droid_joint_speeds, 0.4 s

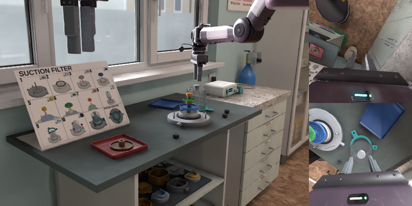R joints 26 19 36 57 27 -88 82, 458 -579 166, 0 0 -100, 52 -86 0, 46. L joints -14 112 0 101 -72 18 106, 400 496 398, 0 0 -100, 0 100 0, 30. Torso joints 934. Base. Camera 92 948 438, 35 -90 -25, -93 -37 1

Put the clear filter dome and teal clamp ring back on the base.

[0.09, 0.00, 0.08, -0.28, -0.07, 0.24, 0.00, 0.58, 0.00, 0.00, 0.00, 0.00, 0.00, 0.00, 0.00, 0.72, 0.000, 0.000, 0.000, 0.000]
